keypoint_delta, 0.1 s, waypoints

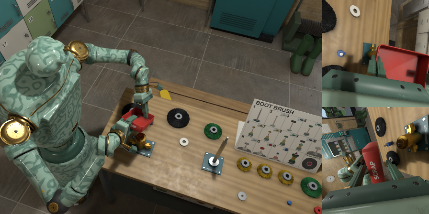R -69 970 588, 40 49 77, -23 87 -43, 62. L -8 1032 679, 17 78 -60, -40 -50 -77, 2. Base. Camera 1994, 5 82 58, 100 -6 0

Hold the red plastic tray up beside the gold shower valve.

R499500500490542479513457520 L500499500502504504498499497 B500500500
